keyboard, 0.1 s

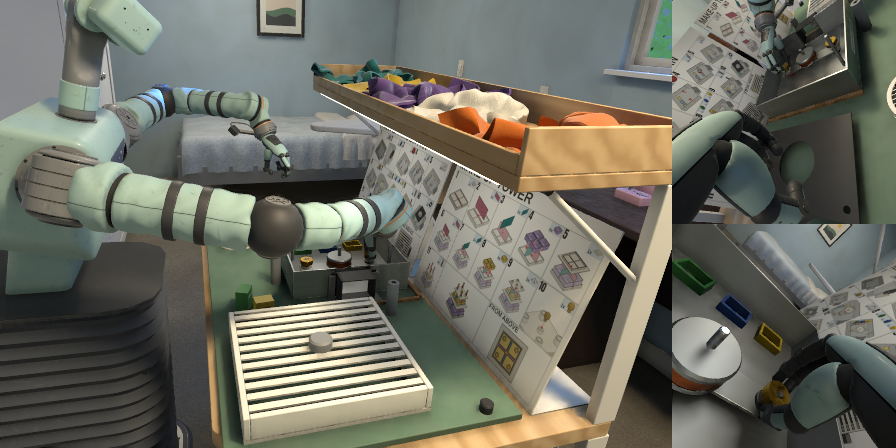R 98 471 999, -1 98 19, -4 -19 98, 22, tips 13 22 104, 18 57 105, 3 57 105. L -146 375 1271, 1 100 0, -82 0 57, 19, tips 14 -17 90, 14 -61 92, 5 -36 62. Base. Camera 521, 2 37 93, 100 -4 0

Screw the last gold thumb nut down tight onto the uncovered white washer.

R> w1 e7 x16
